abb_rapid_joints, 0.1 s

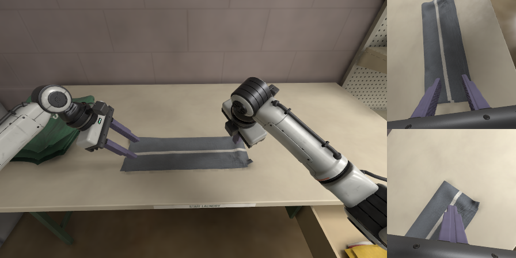R joints 55 17 -47 91 27 -102 105, 605 -143 914, 46 -11 -88, -80 -49 -35, 0. L joints 51 40 -40 85 75 -81 -65, 584 194 900, 26 -46 -85, -96 -2 -28, 50. Torso joints 356. Base. Head 0 40. Camera 155 0 1335, 77 0 -64, 0 -100 0
T_ROB_R: MoveAbsJ [55.2,17.5,-47.1,91.1,27.2,-102.4,105.2], vmax, fine, tool0;
T_ROB_R: g_MoveTo 0.0;
T_ROB_L: MoveAbsJ [51.3,39.8,-39.7,85.1,75.0,-80.7,-64.6], vmax, fine, tool0;
T_ROB_L: g_MoveTo 49.9;
Set_torso [356.5];
Set_base [0.0,0.0,0.0];
Set_head [0.0,39.9];

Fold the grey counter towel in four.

T_ROB_R: MoveAbsJ [58.1,11.9,-53.8,82.5,21.8,-103.5,104.4], vmax, fine, tool0;
T_ROB_R: g_MoveTo 0.3;
T_ROB_L: MoveAbsJ [55.2,34.7,-42.2,76.5,74.4,-83.5,-65.4], vmax, fine, tool0;
Set_base [0.1,0.0,0.0];
Set_head [0.0,39.7];
